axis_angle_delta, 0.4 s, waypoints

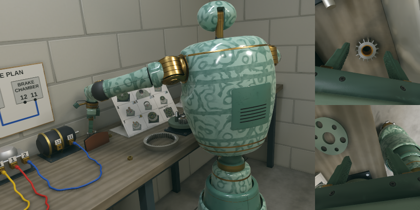R 362 -193 150, 0 0 -100, -90 -43 0, 72. L 496 580 53, 3 20 -98, 99 -10 1, 72. Base. Camera -945 634 557, 91 -29 -28, -33 -94 -9

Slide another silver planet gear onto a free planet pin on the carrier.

right position: 0.0 0.0 0.0
left position: 0.0 -0.2 -2.8; rotation: -0.09 -0.22 -0.97 0.6
base: 0.0 0.0 0.0
